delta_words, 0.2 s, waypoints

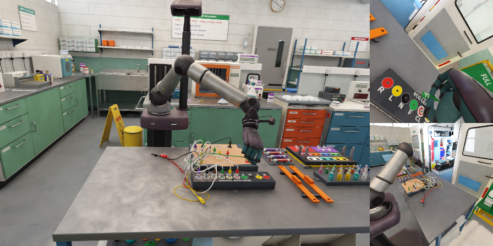R 272 400 787, -21 98 -4, 14 -1 -99, 0, tips 19 35 106, 19 55 108, 7 45 62, -10 43 55, -22 42 51. Base. Camera 506, 1 30 95, 100 -5 0

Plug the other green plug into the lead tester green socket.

R left 10 down 3 away 2 tipnear 3 ccw 5 tipleft 17 close 1t501507497i501493496m500500500r500500500l500500500 B500500500
